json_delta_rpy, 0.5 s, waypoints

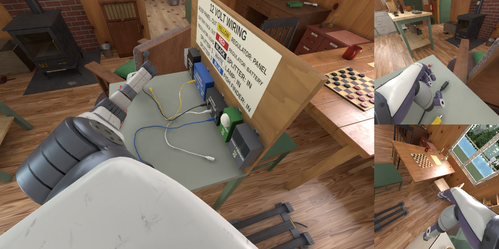R 429 -489 559, 0 0 -100, 100 0 0, 96, tips 15 -12 123, 21 106 124, 4 106 125, -13 107 122, -28 104 102. L 462 794 36, 38 37 -85, 69 -72 0, 18, tips 17 -24 107, 17 -70 107, 6 -44 74, -10 -40 66, -22 -39 60. Base. Head 44 52. Camera 104 52 617, 44 43 -79, 69 -72 0

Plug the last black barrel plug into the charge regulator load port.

{"right": {"position": {"x": 0.0, "y": 0.2, "z": 0.0}}, "left": {"position": {"x": 13.0, "y": 20.9, "z": -35.0}, "rotation": {"roll": -0.1, "pitch": 0.1, "yaw": 0.4}, "thumb": {"thumb_x": -0.1, "thumb_y": -0.2, "thumb_z": 0.0}, "index": {"index_x": -0.2, "index_y": -0.6, "index_z": 0.0}, "middle": {"middle_x": 0.2, "middle_y": 0.7, "middle_z": -0.4}, "little": {"little_x": 0.1, "little_y": 0.0, "little_z": 0.1}}}
